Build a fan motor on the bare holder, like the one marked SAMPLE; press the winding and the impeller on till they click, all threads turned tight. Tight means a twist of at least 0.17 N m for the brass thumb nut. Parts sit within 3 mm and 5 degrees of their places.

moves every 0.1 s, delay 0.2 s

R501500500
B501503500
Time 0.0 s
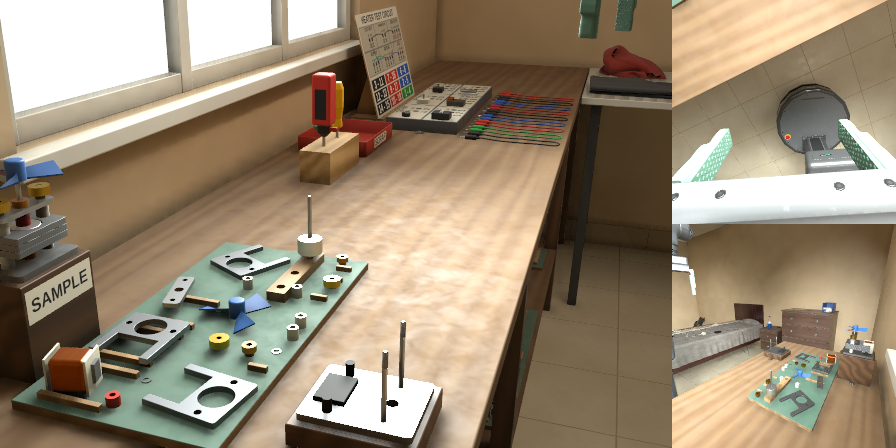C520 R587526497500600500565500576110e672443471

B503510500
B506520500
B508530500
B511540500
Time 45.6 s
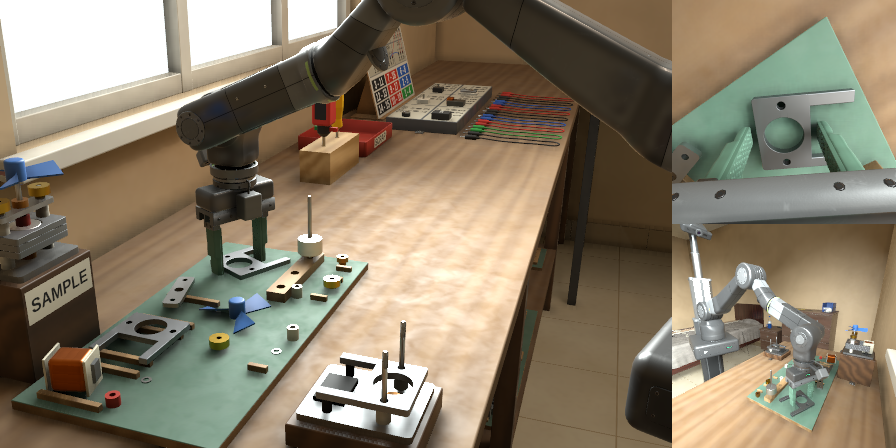C520 R463614510500600500575500566067e525507462

R501499500500499501460
R501498500500500500460
R501499499500500500460
R501499499500500500490
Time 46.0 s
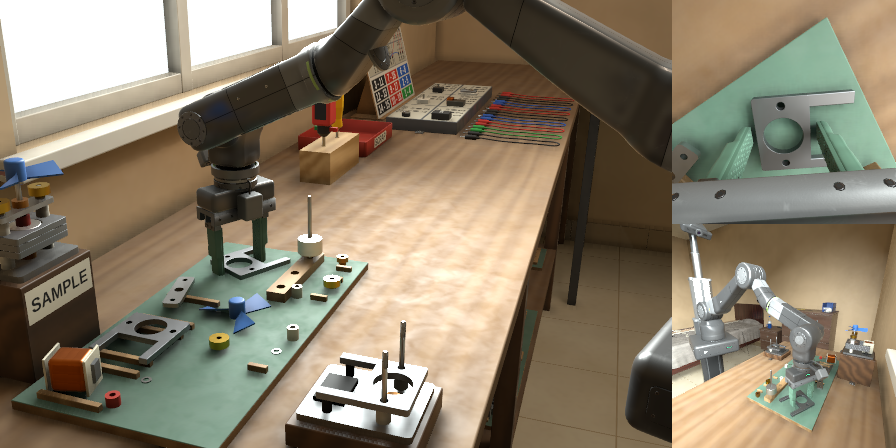C520 R463614511500600500574500567056e525507462

R501499500500500500490
R501499500500500500490
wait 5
R501486500
R501472499
R503458495500497500500
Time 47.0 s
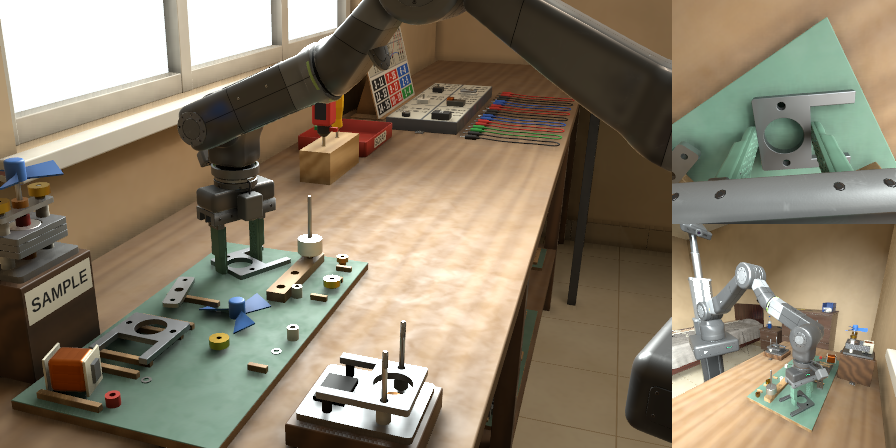C520 R463614511500600500574500567054e525507462

R507454489500493500500
R514460475500485500500
R521473462500478500500
R525481454500474499500
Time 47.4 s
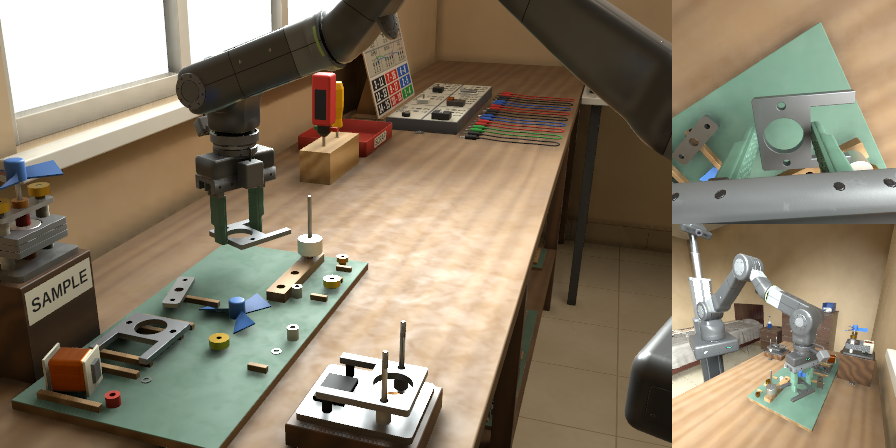C520 R464599508500600500571500570054e529496459

R526485453500472499500
R526488453500471500500
R526489453500471500500
R526490453500472500500
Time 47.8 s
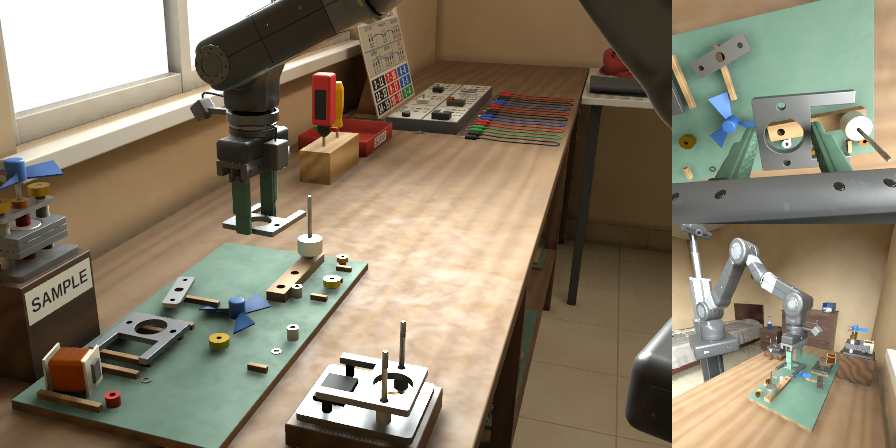C520 R473590490500600500540500592054e538479448

R526491452500472499500
R527492452500472499500
R527493453500472500500
R527494453499471500500
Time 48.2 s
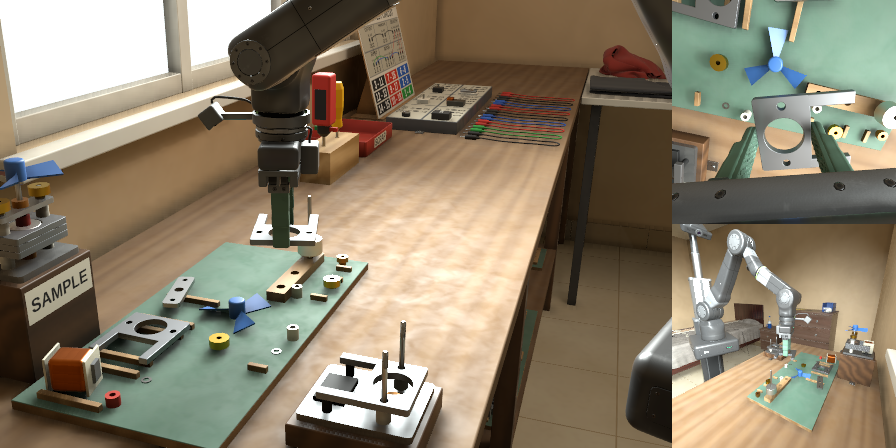C520 R484587469500600500497500600054e546468436

R526494452499471500500
R526495452500472500500
R526495453500472500500
R527496453500471500500
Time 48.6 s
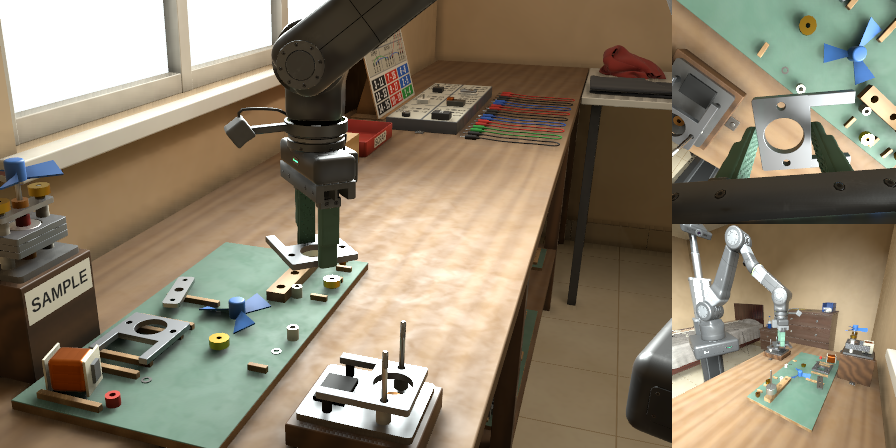C520 R495585448500600500455500589054e555459425

R527497452500471500500
R526499452500471500500
R525501455499473499500
R518504468499481499500
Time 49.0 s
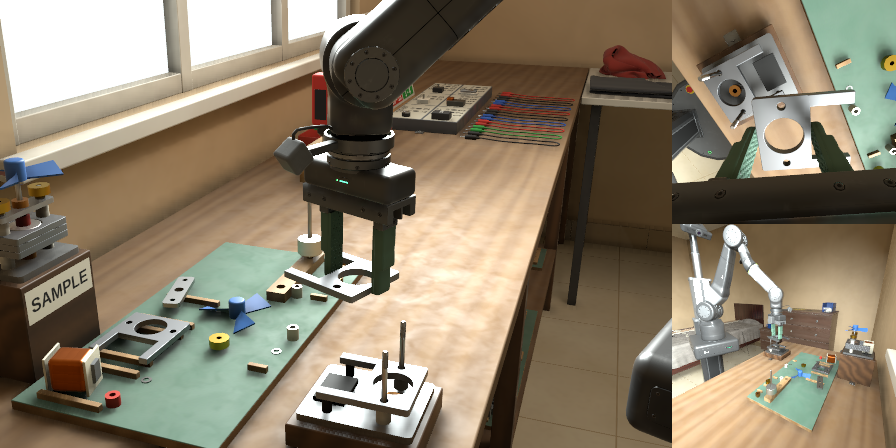C520 R506584427499600501421499562054e564454415

R510506483499490500500
R504504494500496500500
R501501499500499500500
hold
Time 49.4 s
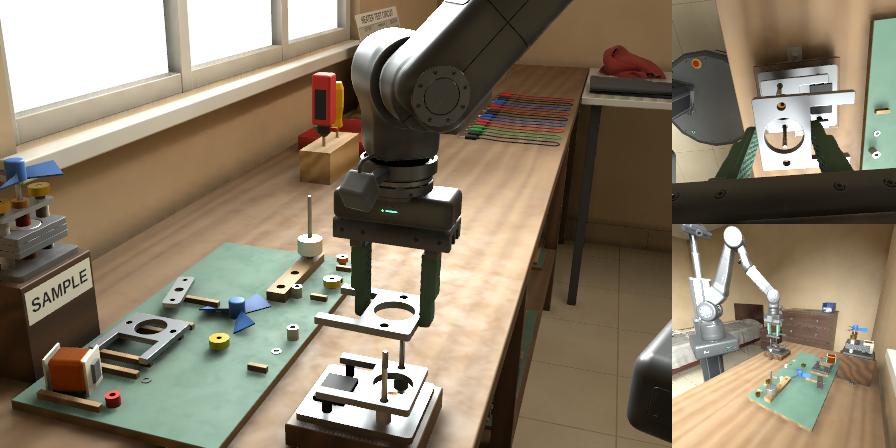C520 R513586412500600500407500536054e568453408

hold
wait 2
R501502500500500501500
R501506500
R501506501
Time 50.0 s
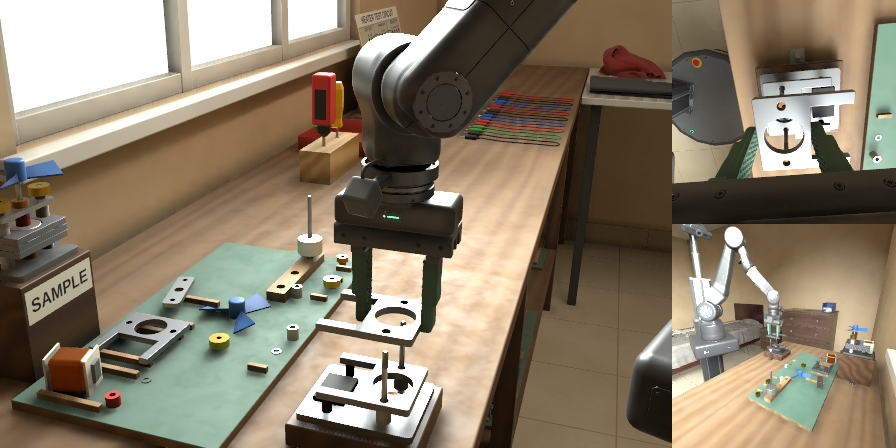C520 R513586412500600500406500535054e568453408

R501504501
R501504501
R501505500
R501504500
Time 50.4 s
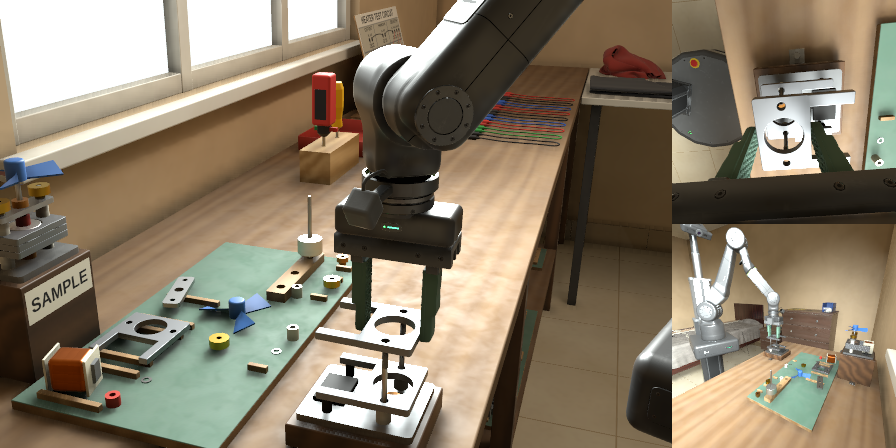C520 R513589412500600500406500535054e566454407

hold
hold
hold
R501509501
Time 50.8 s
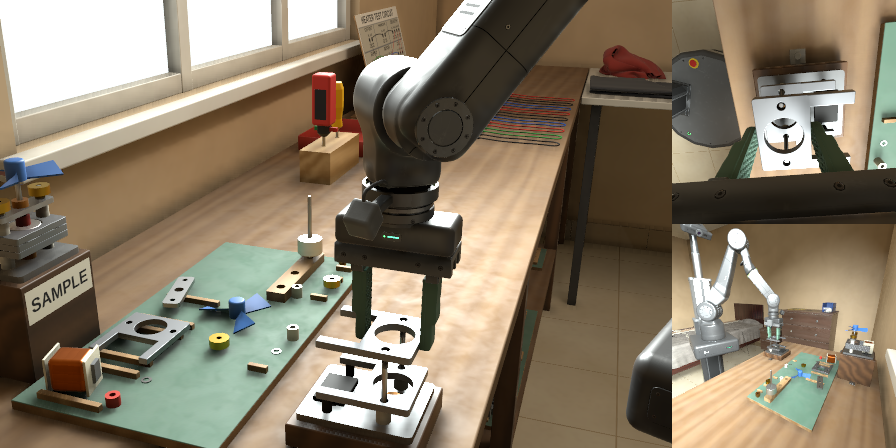C520 R513591412500600500406500535054e564455407

R501520501
R500524500
R500522500
R501515500
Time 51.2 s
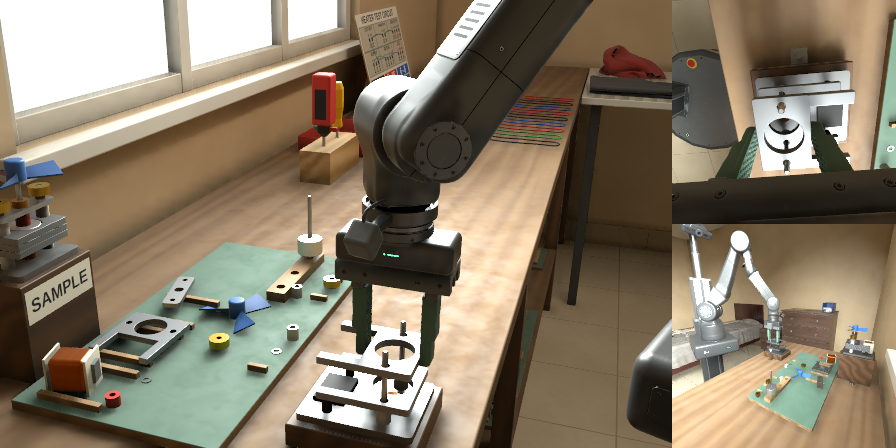C520 R513597412500600500406500535054e560457406

R502508501500500501510
R501503501500500501508
hold
hold
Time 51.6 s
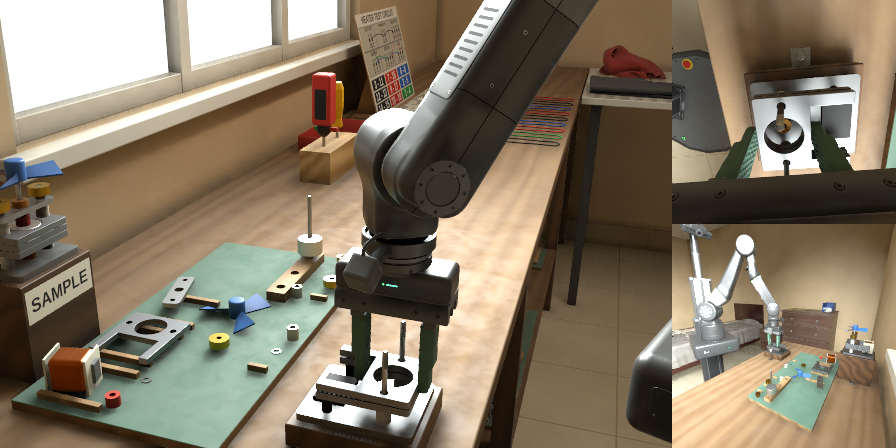C520 R513603412499600500406499535054e554461405

hold
hold
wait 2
R501487500
R499474501
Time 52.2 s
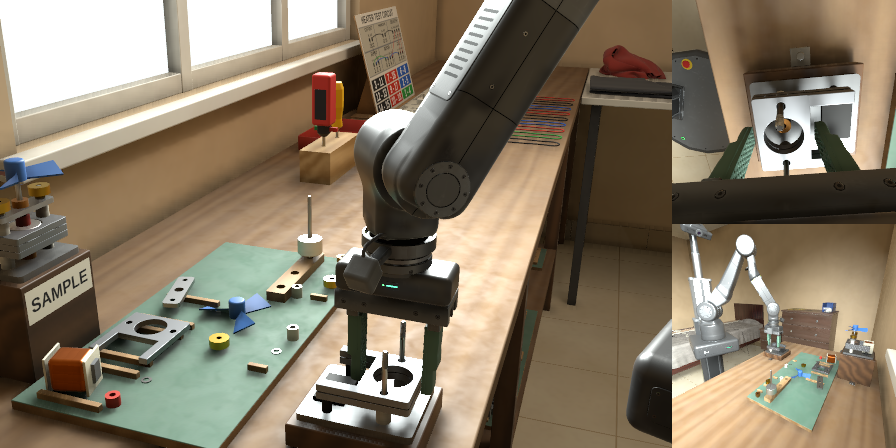C520 R513603412499600500406499535062e554461405

R492463506
R482460511499501500527
R470467517
R461478522
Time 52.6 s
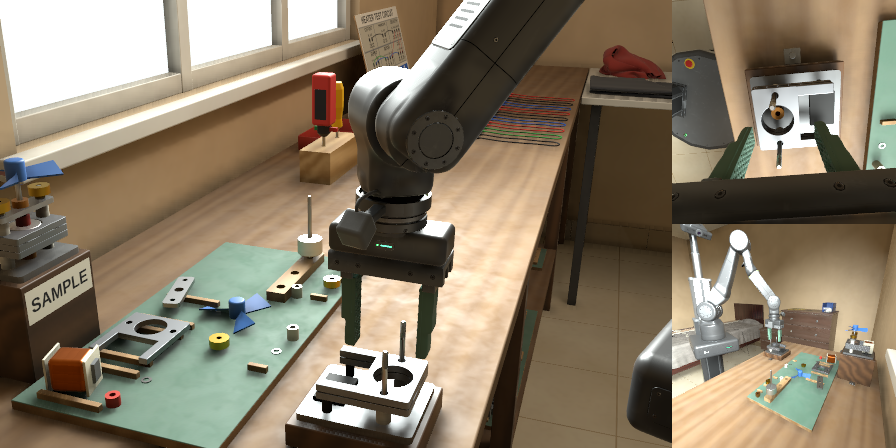C520 R510591413499600500406499535062e561456407

R457489525
R456496526501500500500
R455502526
R455505526
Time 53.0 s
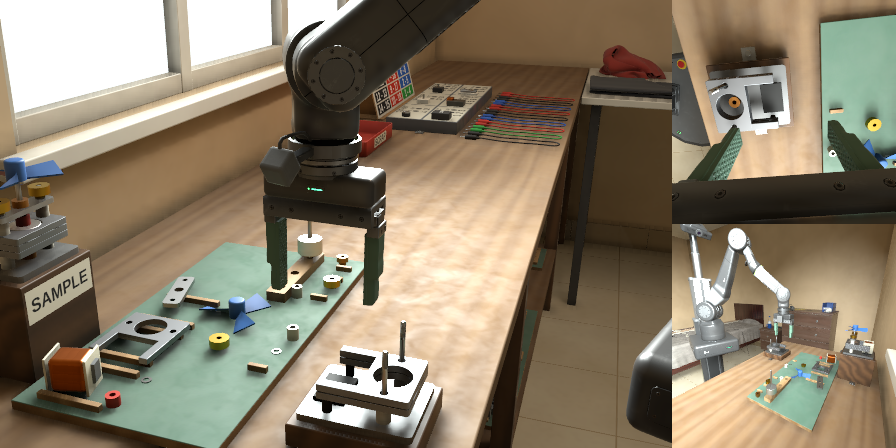C520 R493583423499600499407500536089e559457413

R456509525500500500500
R457511525
R458514525
R458515524
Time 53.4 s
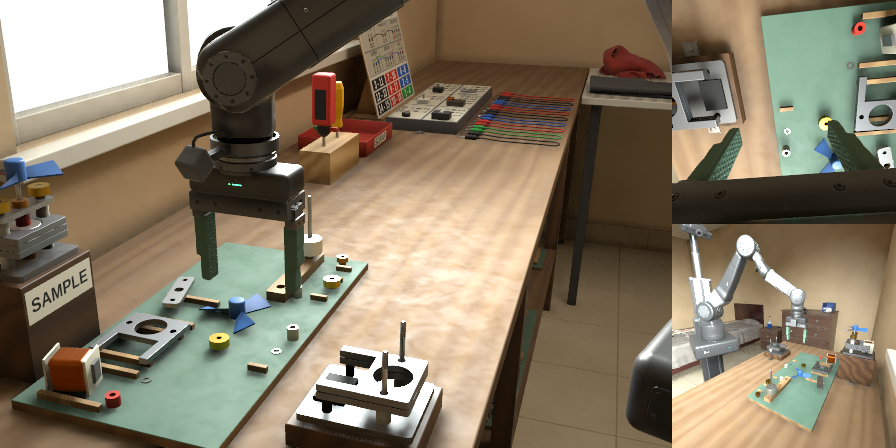C520 R473586434500600500407500536089e545467418

R458518523
R459520523
R461523523
R464524521
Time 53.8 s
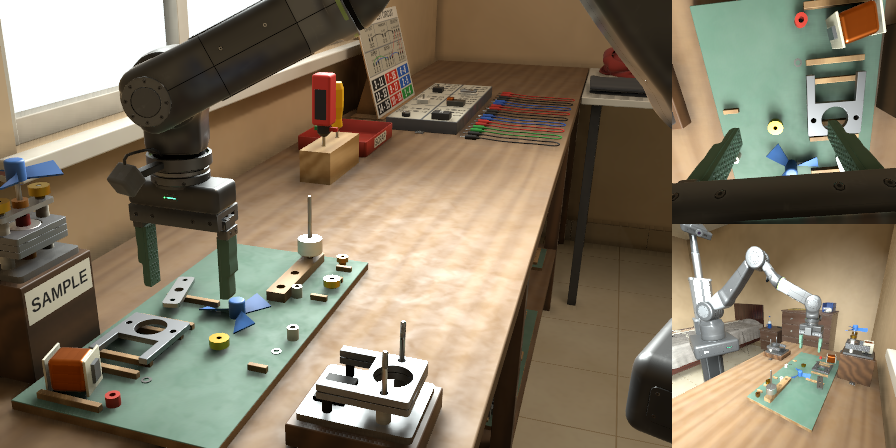C520 R455594445500600500407500536089e531481423

R475521514
R487515507
R496506503
hold
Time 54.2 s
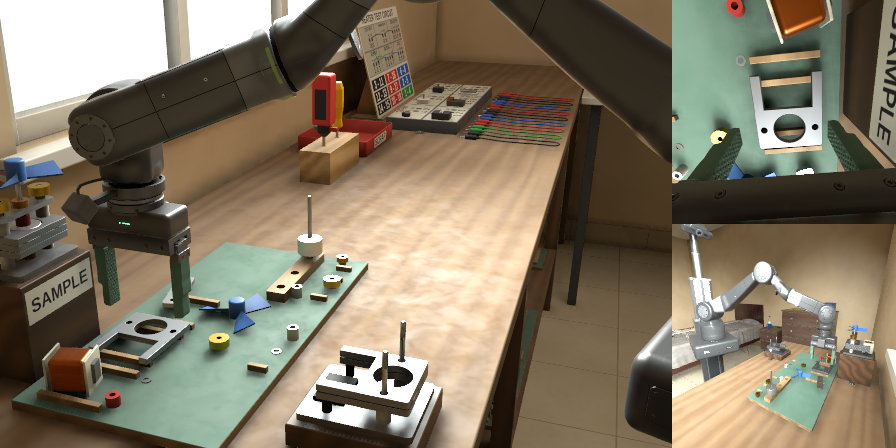C520 R441604453500600500407501536089e519499428

hold
hold
R501511500
R501521500500501500500
R502519500
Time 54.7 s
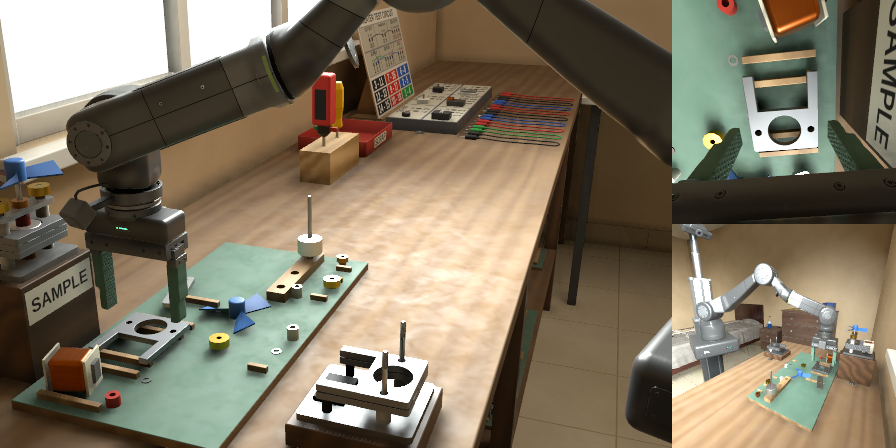C520 R440605453500600500407500536089e518501429

R501510500
R501503500
hold
R502499500500500500460
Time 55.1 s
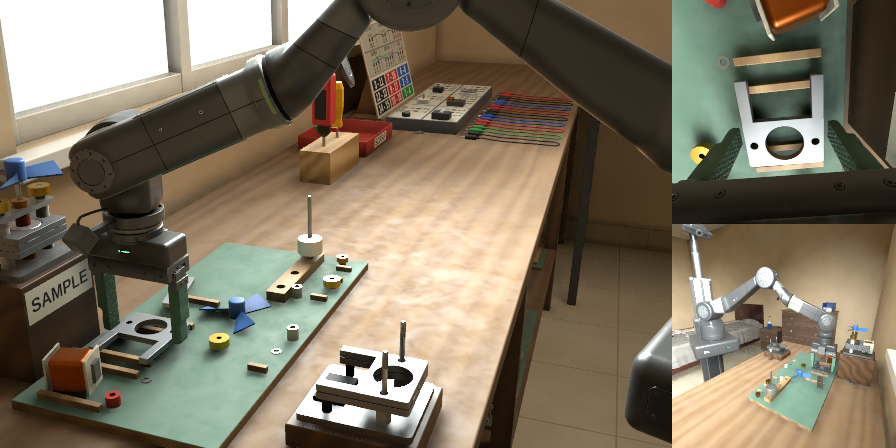C520 R440612453500600500407500537089e516505429

R502499500500500500460
R501499500500500500460
hold
R501499500500500500490
R501499500500500500490
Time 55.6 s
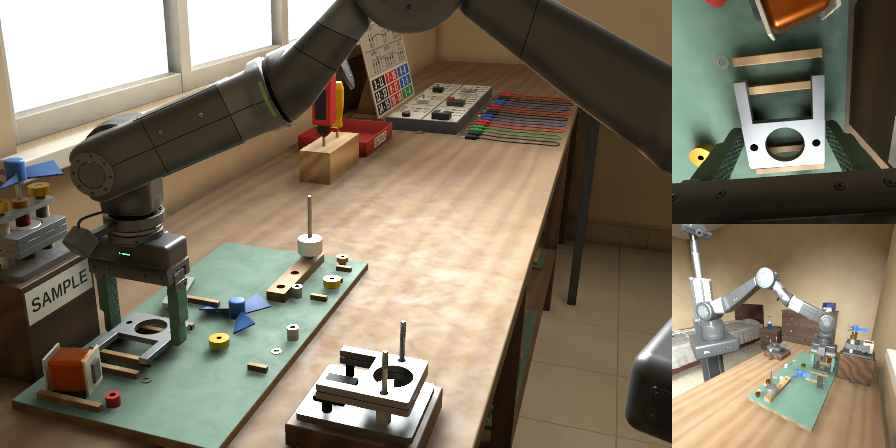C520 R440612453500600500407500537082e516506429

R501499500500500500490
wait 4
R506489497500503500500
R513480494500507500500
R525474487500515500500
R537474480500522500500
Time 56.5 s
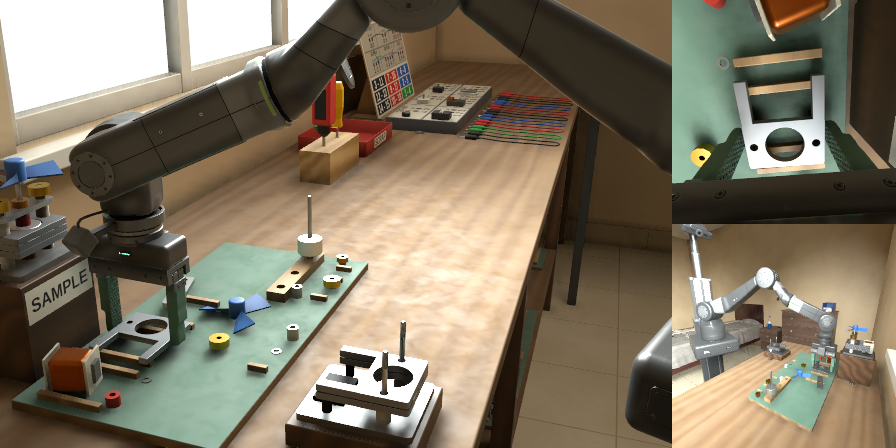C520 R441611453500600500408500538082e517504429

R543475476500526500500
R544478476500527500500
R543480477500527500500
R543480476500527499500
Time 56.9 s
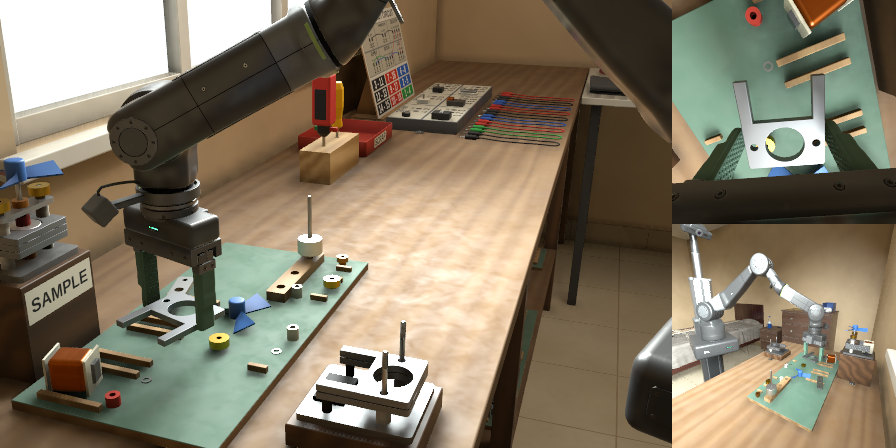C520 R455601445499600500423500564082e527487424

R544481476499527499500
R545482476499527500500
R545482476500527500500
R545483476500527499500
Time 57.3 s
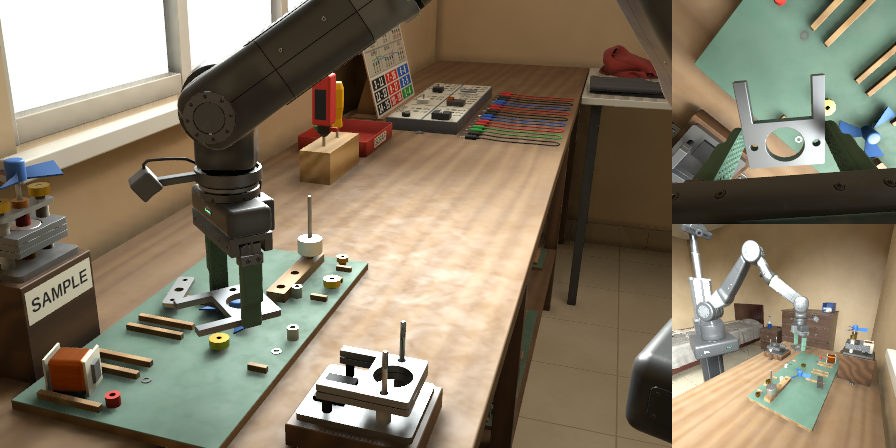C520 R473593434500600500455500589082e540471418

R545485476500528499500
R545486476500528500500
R545489475499528500500
R543493476499527500500
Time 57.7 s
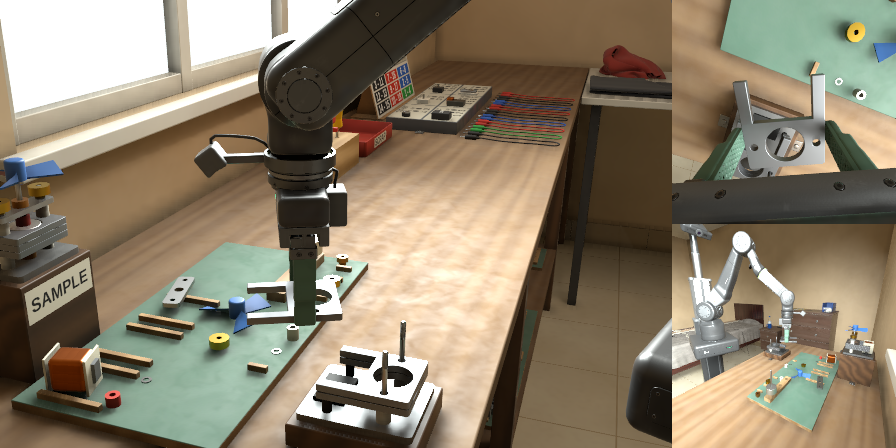C520 R492586423500600500495500600082e555460413

R531500484500519500500
R517506492500510499500
R506506497
hold
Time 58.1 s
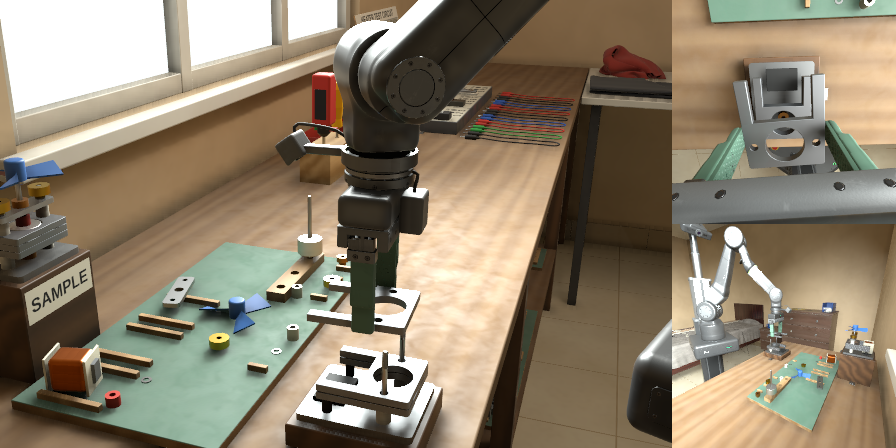C520 R509584414499600500532500595082e567453409

hold
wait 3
R500499501
hold
R501499501
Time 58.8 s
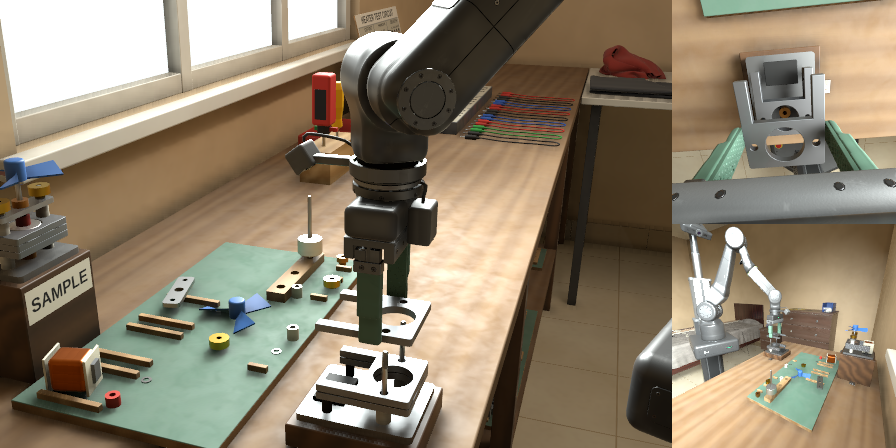C520 R511586413500600500535500594082e566453408

hold
hold
R501503500500501501500
R501506500
R502505500
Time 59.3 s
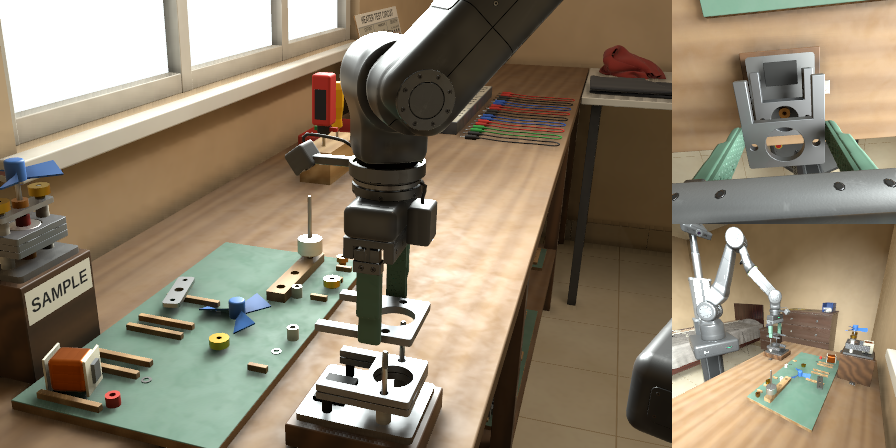C520 R510586413500600500535500594082e566454408

R502503500
R501505500
R501506500
R501504501
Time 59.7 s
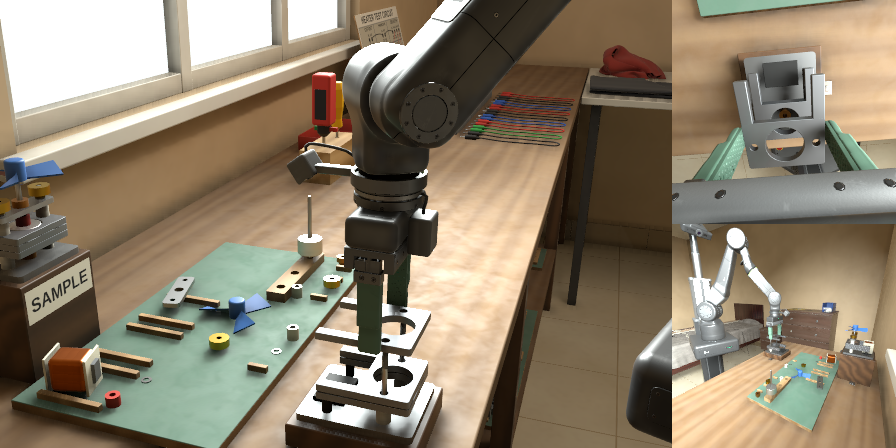C520 R511589413500600500536500593082e565454408

hold
hold
hold
R501507500
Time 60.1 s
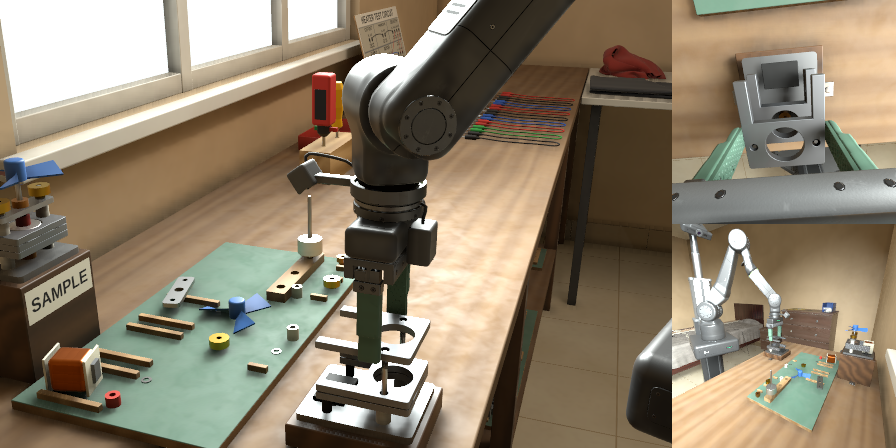C520 R511591413500600500536500593082e563456407

R501516500
R501520500
R501518500
R501513501
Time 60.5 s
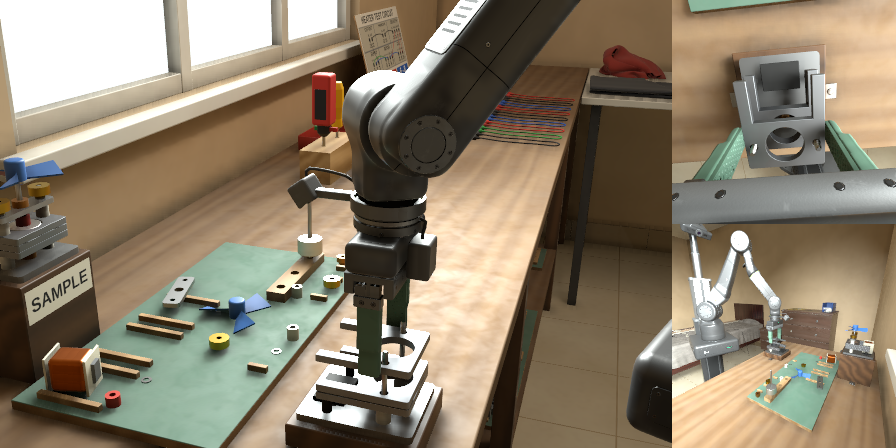C520 R511596413500600500536500593082e560457407

R501507501500499500510
R501503500500499500507
R501500500
hold
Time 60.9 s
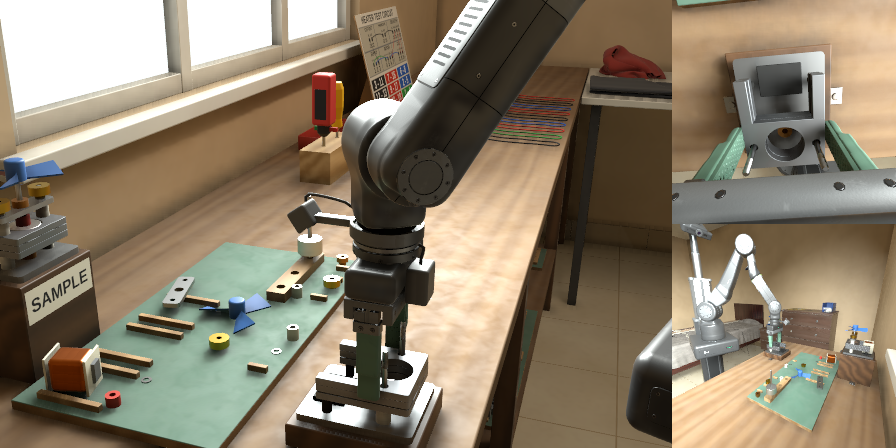C520 R510601413500600500535500594082e554461406

hold
hold
hold
hold
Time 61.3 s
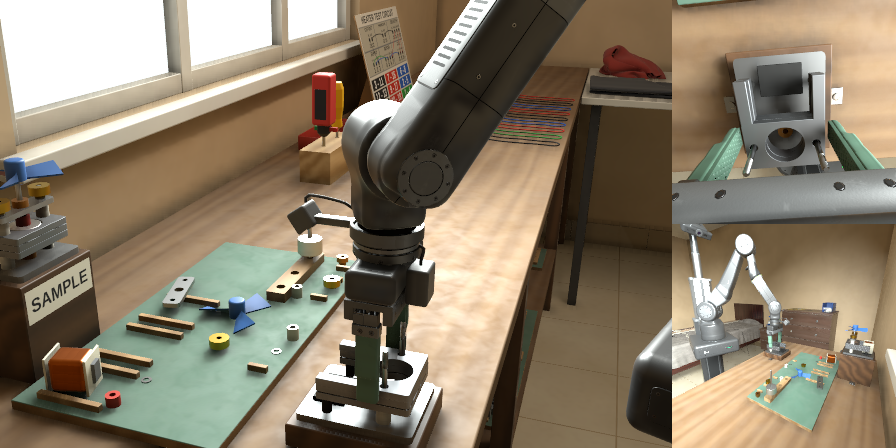C520 R510601413500600500535500594089e554461406

R498488501
R493478502500500501500
R477476505500498502500
R461481507500496503460
R452489508500496503460
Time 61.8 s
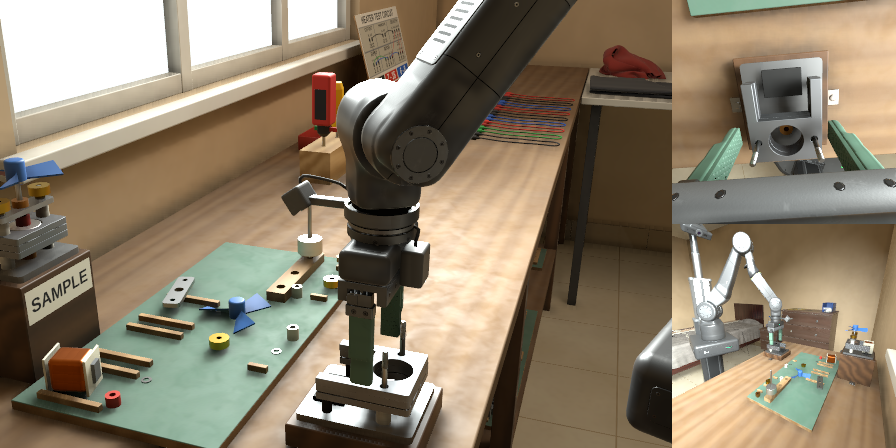C520 R508595413499600500534500594089e557459407

R450494509501496503460
R450497510501495503460
R450498510500495503481
R450499510500495504500
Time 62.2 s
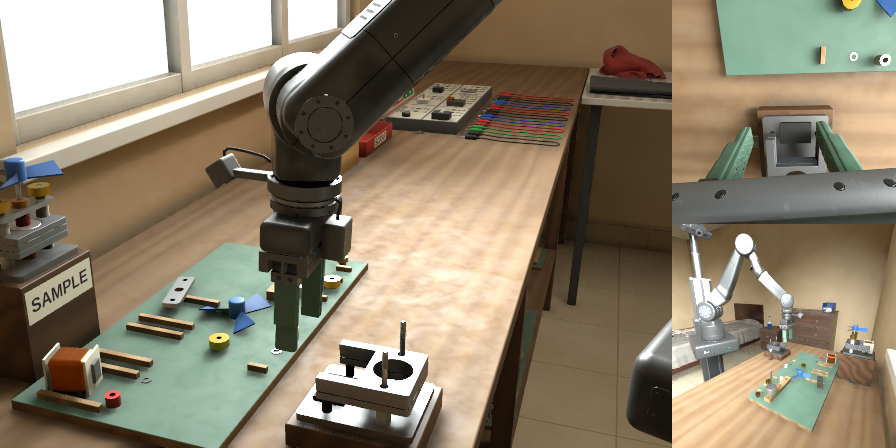C520 R487591417495600501528501596055e552462409

R449501509501495504500
R450502509501496504500
R450503509501496504500
R450504509501495504500
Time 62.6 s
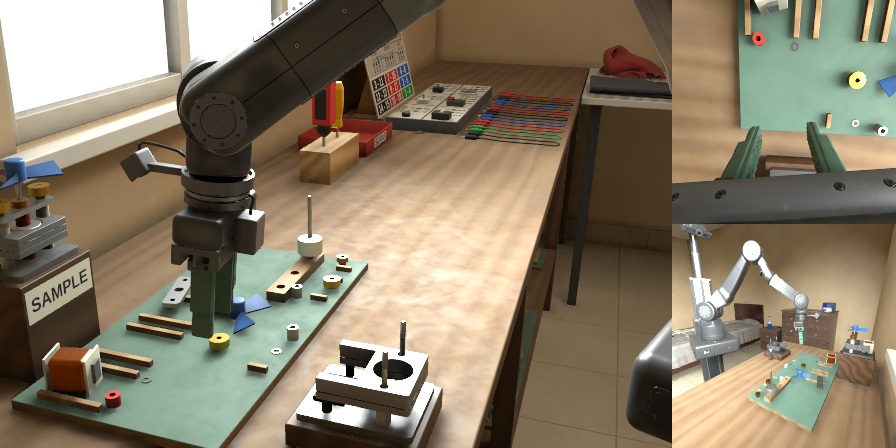C520 R464591421490600501521501598046e541471411

R451505509501495503500
R451507508501496503500
R453509508501496504500
R466509506501497503500
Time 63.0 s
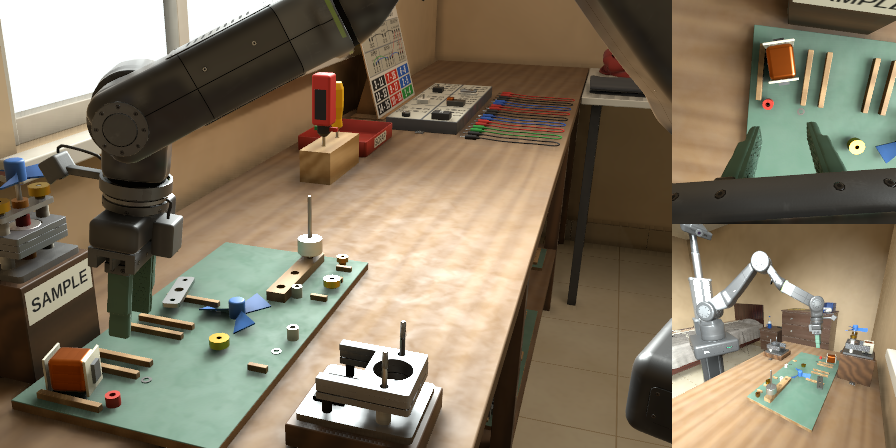C520 R442593426486599501514501599046e529483413

R481507504500498502500
R493503502
R499500501
hold
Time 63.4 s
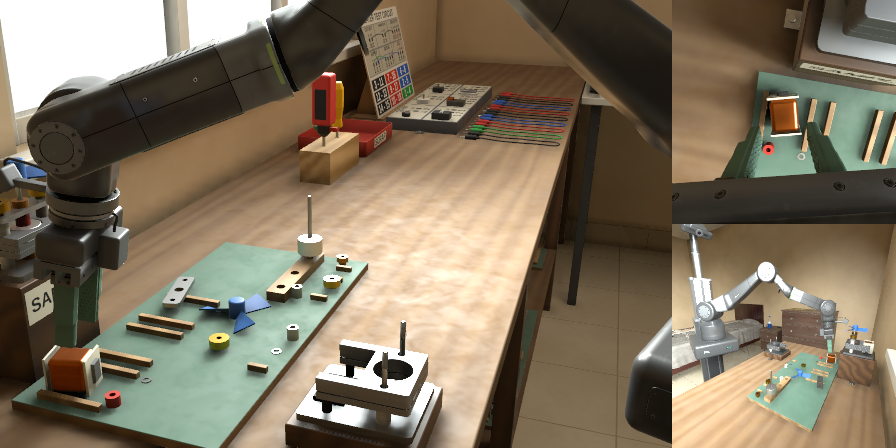C520 R429597428483599501510500600046e521496414

hold
hold
hold
R502498499
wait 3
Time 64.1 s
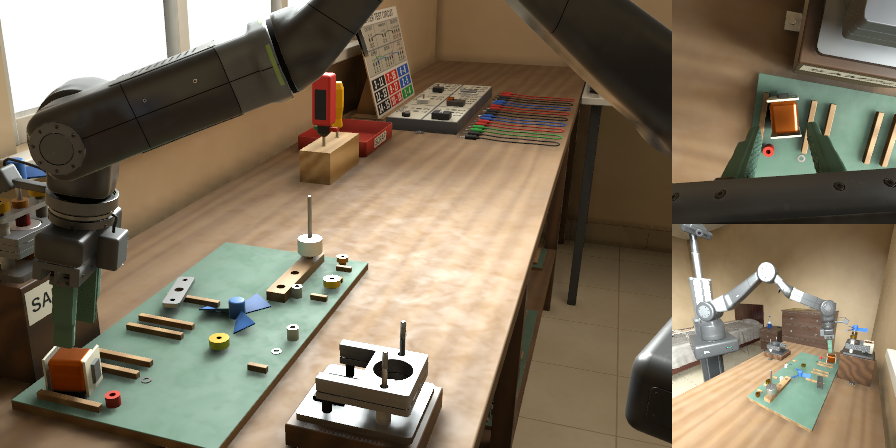C520 R429597428483599501510500600046e520497415

R499509501
R497518501
R497523501
R497520501
R499516501
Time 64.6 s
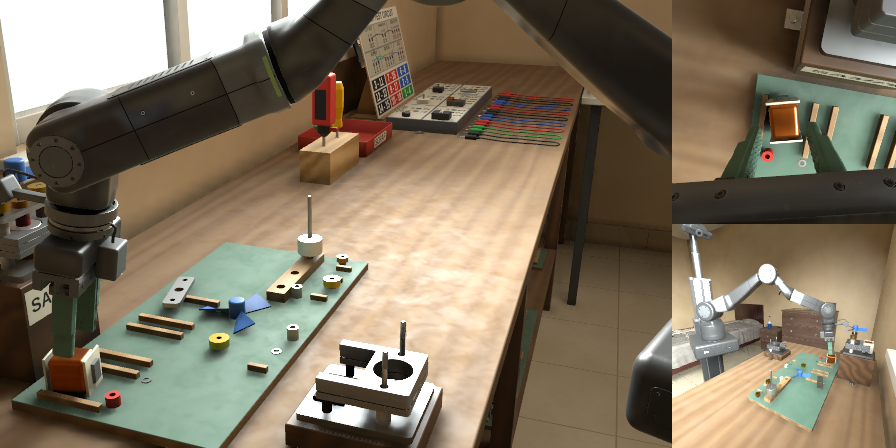C520 R428602428483599501510500600046e519500415

R499509500500501501500
R500503500
hold
hold
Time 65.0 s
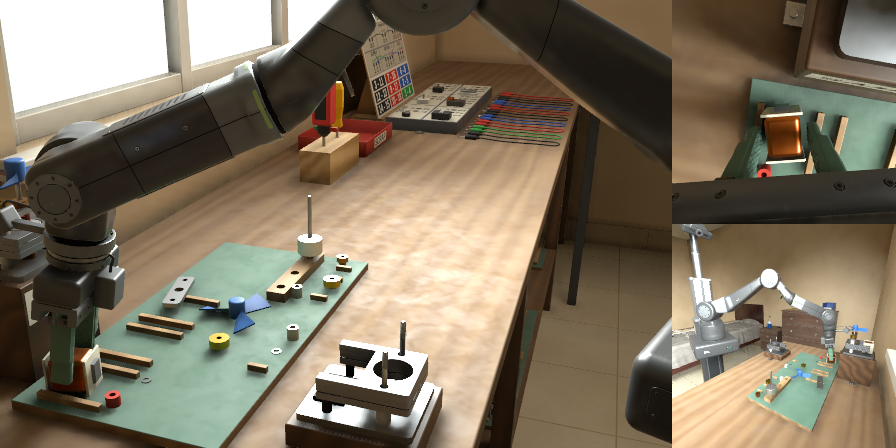C520 R426609428483598502511500599046e516505415

R501499500500500500460
R501499500500500500460
R501499500500500500460
R502498500
R502498500500500500460
